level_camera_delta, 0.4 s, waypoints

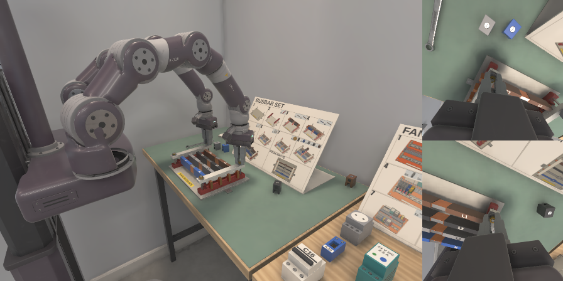R 90 416 795, 1 100 1, 90 -1 -43, 12. L -38 416 1002, 2 100 1, 76 -1 -65, 12. Base. Camera 1361, -2 38 92, 100 6 0

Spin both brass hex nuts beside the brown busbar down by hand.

R500500499501608501495 L499500500502609501495 B500500500
